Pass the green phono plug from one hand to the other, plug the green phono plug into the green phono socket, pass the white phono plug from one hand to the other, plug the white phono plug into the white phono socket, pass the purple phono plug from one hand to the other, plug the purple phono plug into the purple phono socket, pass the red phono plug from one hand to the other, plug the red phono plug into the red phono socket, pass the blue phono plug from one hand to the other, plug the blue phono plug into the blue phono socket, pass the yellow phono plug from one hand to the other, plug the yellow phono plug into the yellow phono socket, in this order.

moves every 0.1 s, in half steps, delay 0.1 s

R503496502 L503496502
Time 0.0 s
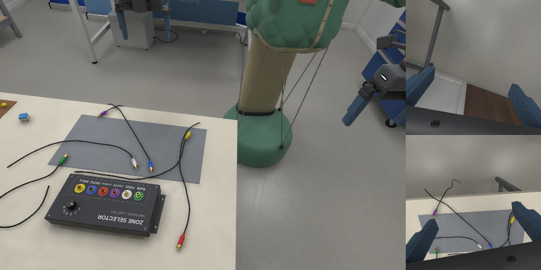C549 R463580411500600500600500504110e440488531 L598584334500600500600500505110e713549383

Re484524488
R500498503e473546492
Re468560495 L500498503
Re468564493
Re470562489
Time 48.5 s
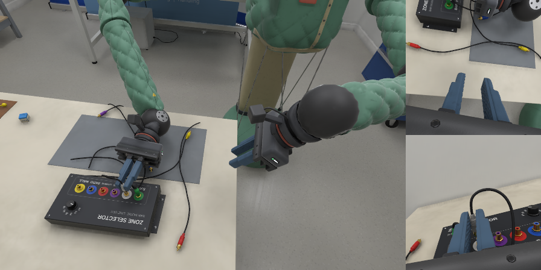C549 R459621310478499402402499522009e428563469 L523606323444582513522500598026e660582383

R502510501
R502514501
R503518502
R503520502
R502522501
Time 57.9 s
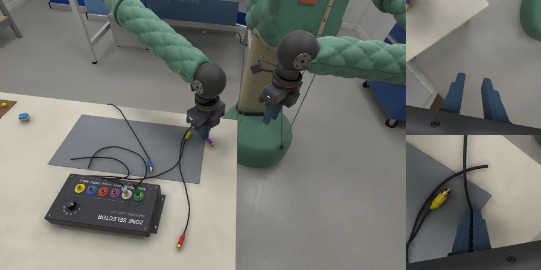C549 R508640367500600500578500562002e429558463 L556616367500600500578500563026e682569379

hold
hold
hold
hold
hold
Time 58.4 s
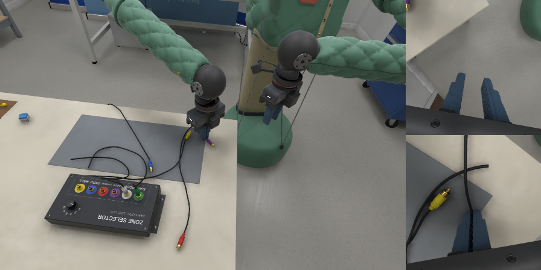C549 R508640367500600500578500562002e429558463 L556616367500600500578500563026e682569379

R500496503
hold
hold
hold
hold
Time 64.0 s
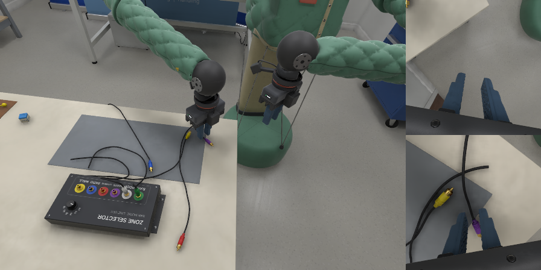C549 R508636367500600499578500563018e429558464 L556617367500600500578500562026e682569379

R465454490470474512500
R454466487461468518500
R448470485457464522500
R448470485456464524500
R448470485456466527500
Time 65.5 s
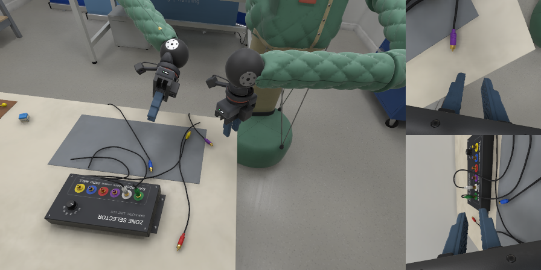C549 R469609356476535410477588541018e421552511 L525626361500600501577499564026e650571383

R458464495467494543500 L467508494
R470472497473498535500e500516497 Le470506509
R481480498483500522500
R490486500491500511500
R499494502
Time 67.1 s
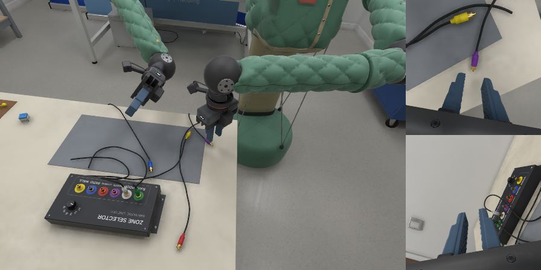C549 R458602355475500403444582515018e421554514 L515630359500600500575500566026e639573386

R502496501 L498540506498492499500
L501530506
L500516503
L502506501
hold
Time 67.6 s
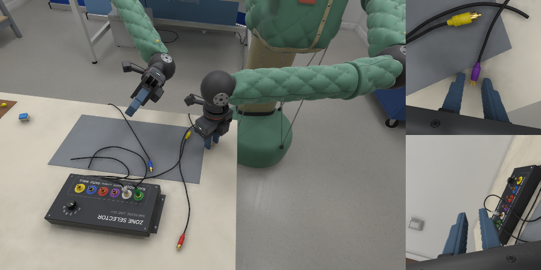C549 R458602354475500403445582515018e421554514 L514640360501600500571500570026e638578387

hold
R502496501500500500506 L502498504500500500474
hold
hold
L502496501
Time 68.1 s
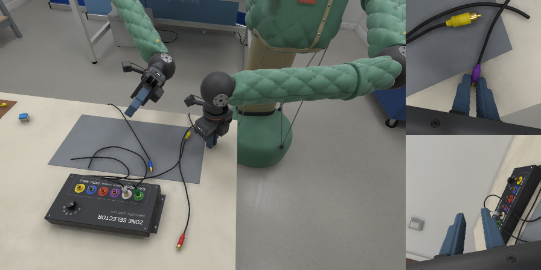C549 R458602354475501403445582515024e421554514 L514640360501600500571500570010e638578387

L502490501
L502482501
R510496500 L500464497501496506500
R525496494 L494442488504490511500
R551496484 L487424472508482519500
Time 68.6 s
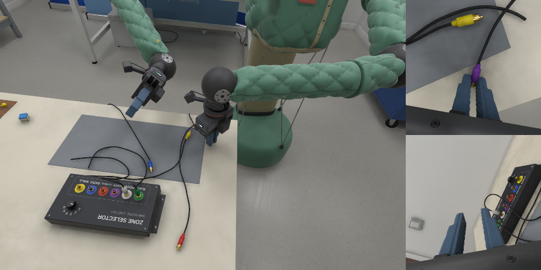C549 R460602354475501403445582515024e421554513 L514635359498600500570501572010e639577386

R582496473 L474414452512472530500
R605496463 L463414433516464538500
R618496460 L456424417520460543500
R606496458 L453434410522462543500e462522516
R588496455 L455442412525464540500
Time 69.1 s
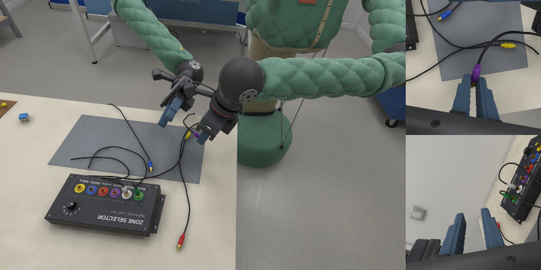C549 R487602344475501403445582515024e423558487 L503613339462592511541506591010e638576386

R559496460497500500500 L463454428521470532500
R527496473e513504444 L476470453513480523500
R508494483 L486478476507490513500
L495490493
R502496501 L500494500499498502500
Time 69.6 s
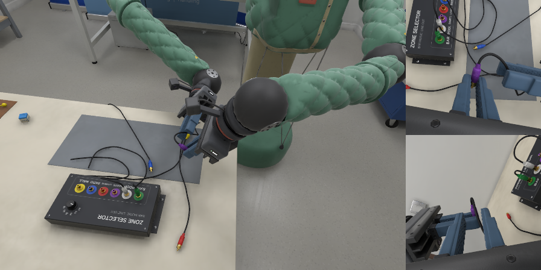C549 R494602336475500403444582514024e426559475 L496605327445582515526500597010e632577388

R503496502
hold
L503496502
hold
R499496504 L502496504
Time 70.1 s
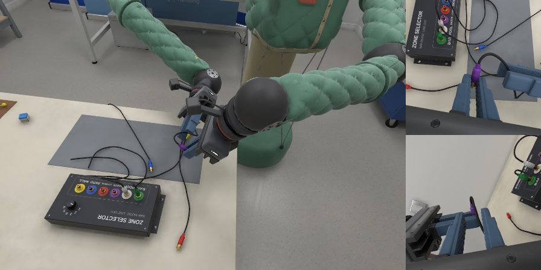C549 R494602336474500403444582514024e426559474 L497606327445582514525500597010e633577388

hold
hold
hold
R501498488501500506500
R498496473503500510500
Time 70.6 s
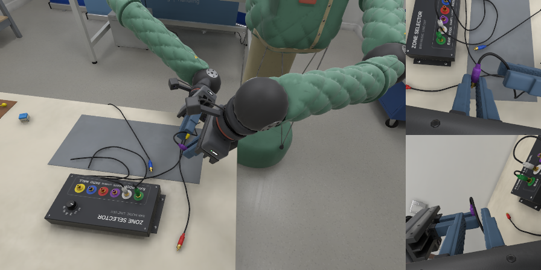C549 R494602336474500403444582514024e426559475 L496606327445582514525500597010e633577388

R496496464502500507500
R494496462502500504500
R495496474500500503500
R495494484
R501494493
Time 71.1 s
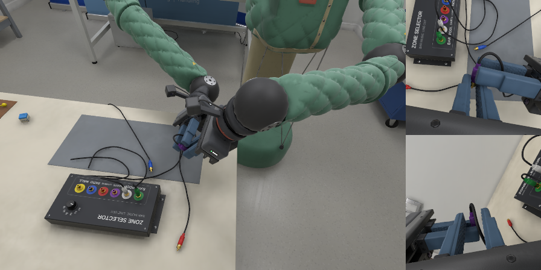C549 R492602327474500403440578516024e427559469 L496606327445582514525500597010e633577388

hold
R502496501
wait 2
R503496502
R506496502
hold
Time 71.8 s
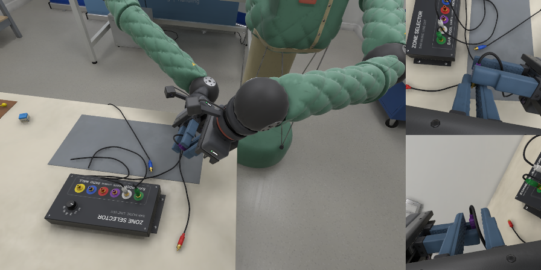C549 R492602326474500403440579515024e427559469 L496606327445582514525500597010e633577388

hold
hold
R503496502500500500476
hold
hold
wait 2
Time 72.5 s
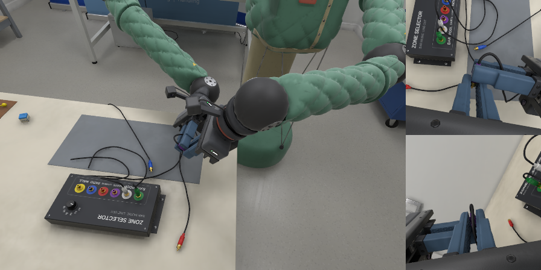C549 R493602326474500403440579516009e427560468 L496606327445582514525500597010e633577388

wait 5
L502496504500500500516
hold
hold
hold
hold
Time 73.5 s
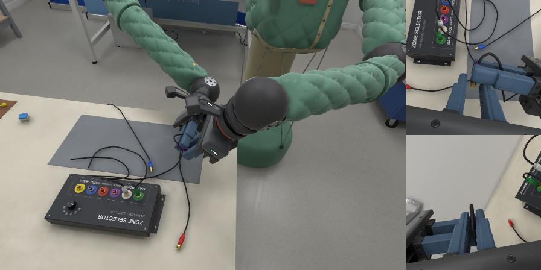C549 R493602326475500403440579516009e427560468 L496606327445582514525500597026e633577388

hold
L507496501
L516496500
L535496494
L558498487
R493496499502500507500 L578496482
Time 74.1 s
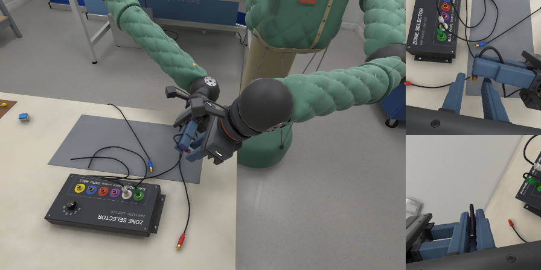C549 R493602326475500403440579516009e427560468 L500606326445582514525500597026e636577387

R474498495505500519500 L586494481
R446502491509500535500 L580494482
R418506484512500553500 L557494489
R398510481516500564500 L530496498
R392510479518500568500 L513498500
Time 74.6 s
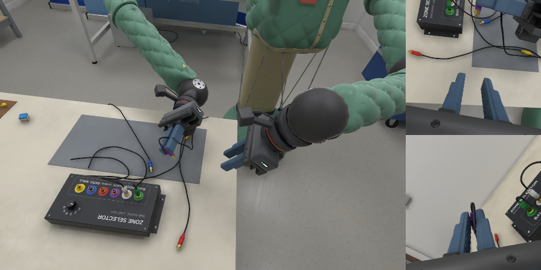C549 R482603324474500403422560520009e426559473 L519605321445582514525500597026e654581383

R398510478518500565500e497492508
R407514476516500561500
R428522475513500545500
R457538471507500526500 L503496502
R479544471503500512500
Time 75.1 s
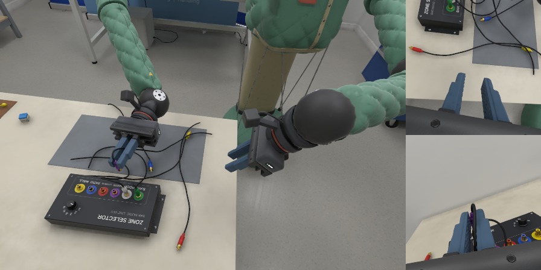C549 R454609316475500403403503525009e425558476 L521606320445582514525500597026e655581383

R492544478
R497530490
R501516498
R502504501
hold
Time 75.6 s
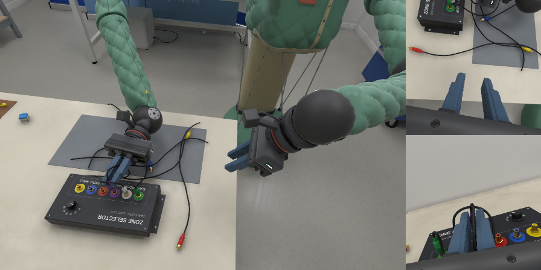C549 R452619311475500403403500525009e427560471 L520606320445582514525500597026e655581383

L500496503
L500496503
hold
R502498501
R502500501
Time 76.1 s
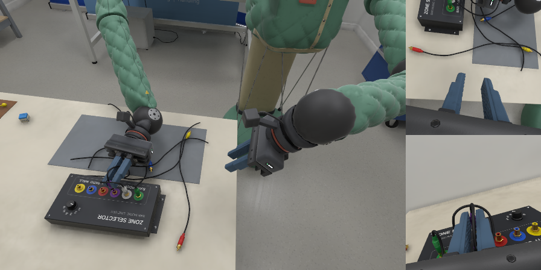C549 R452619311475500403403500525009e427560471 L520606320445582514525500597026e655581383

R500502503 L503496502
R502506504
R503506502
R502504501
R502502501
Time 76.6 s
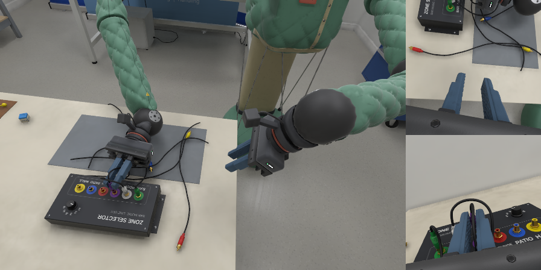C549 R452621311475500403403500525009e427560470 L521606320445582514525500597026e655581383

hold
hold
R502502501
R502506501
R502512501501500498500
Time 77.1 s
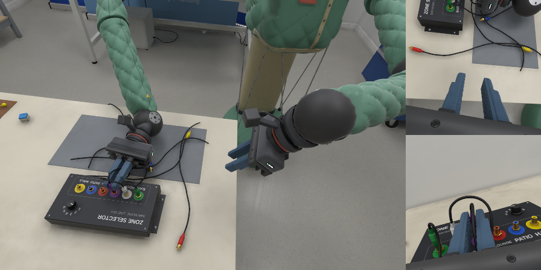C549 R452622311475500403403500525009e427561470 L521605321445582514525500597026e655581383

R502516501
R502520501
R502522501
hold
hold
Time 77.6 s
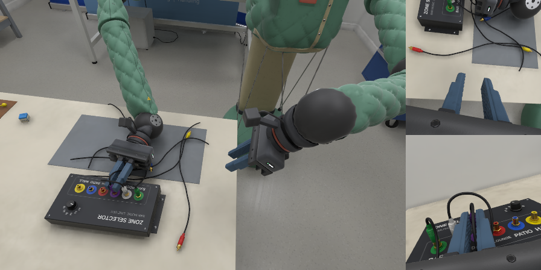C549 R452624311475499403403500525009e428562468 L521605321445582514525500597026e655581383

hold
R502508501
R502502501
R503498502
R503492502
hold
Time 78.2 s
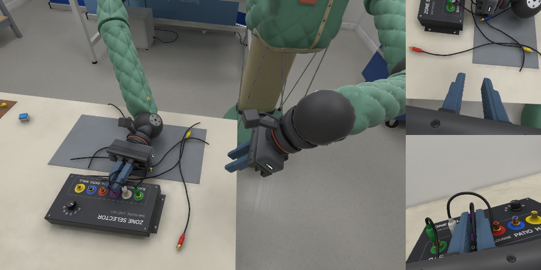C549 R452624311475500403403500525009e427562469 L520606320445582514525500597026e655581383

hold
hold
R503490502500500500510
R503490502500500500509
hold
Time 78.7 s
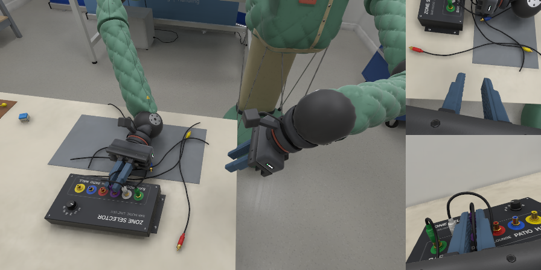C549 R452624311475501403403500525009e427561469 L521606320445582514525500597026e655581383

hold
L505498504
R503500510 L516502512499500494500
R505496519 L534506524499498489500
R512480540 L564508545496496482500e545506494
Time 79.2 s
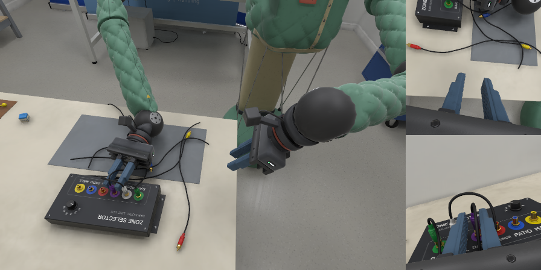C549 R452624312475501403403500525018e427561470 L523606322447584514525500597026e657581383

R517464556 L592514564495496474500e565504492
R521446554507500498500 L605518574495496468500e573496494
R525434540516500495500 L608518577494494465500e571486494
R525436514526502493500 L603518573494494465500e561484497
R525446491533500490500 L596516565495496468500
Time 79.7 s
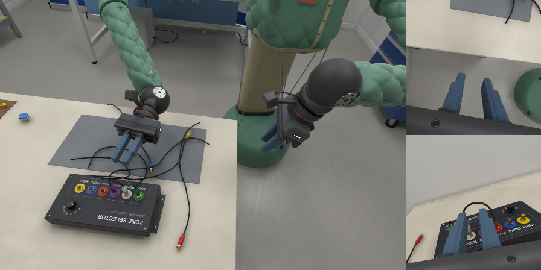C549 R457612324475510404403501526018e424558483 L548611340470595506519500598026e679580381

R531458476540500488500 L595518564496496469500
R539472470540500488500 L592516564496496469500
R547482463541500486500 L583512557495496474500
R556496457544500486500e524472407 L562508544496496479500e513494500
R561504454547502486500 L539504528498498486500e507498501
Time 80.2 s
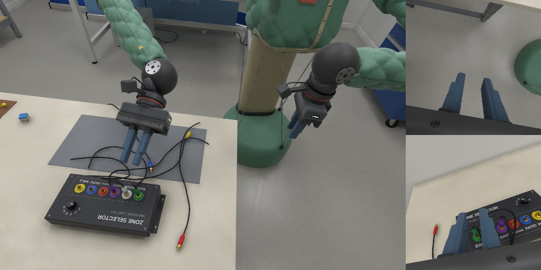C549 R467605316478546414404502526018e425554477 L571616355496600500515501599026e696575381

R563504452548502487500 Le496498499
R561506454548502487500 L505496504
R563506455547502486500
R562508460547502486500
R554518466545502487500
